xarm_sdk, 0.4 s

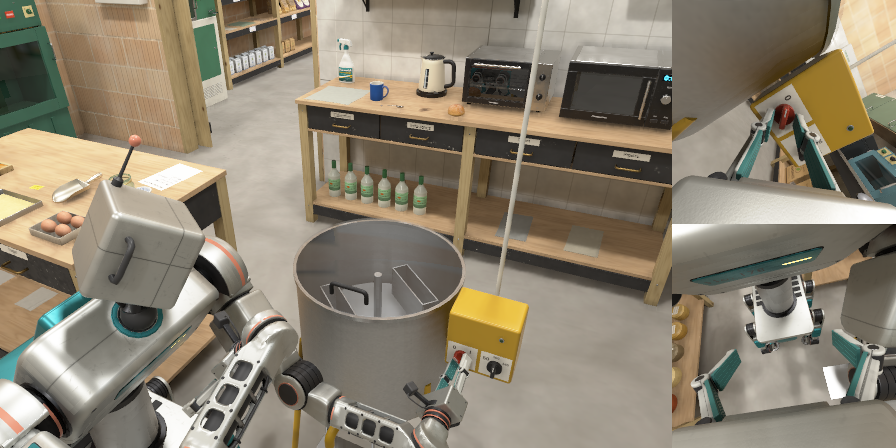R 375 20 923, -64 0 -76, 0 100 0, 144. L 792 447 769, -1 100 0, 69 1 72, 34. Camera 973 -504 1748, -41 75 -51, 89 46 -3
right.set_servo_cartesian([374.7, 20.5, 922.6, 180.0, -40.1, 179.9])
right.set_gripper_position(849)
left.set_servo_cartesian([791.9, 447.3, 769.0, 90.2, -44.0, -179.4])
left.set_gripper_position(200)

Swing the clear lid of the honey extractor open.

right.set_servo_cartesian([374.5, 20.5, 922.8, 180.0, -40.1, 179.9])
left.set_servo_cartesian([790.3, 434.8, 769.3, 90.5, -43.9, -180.2])
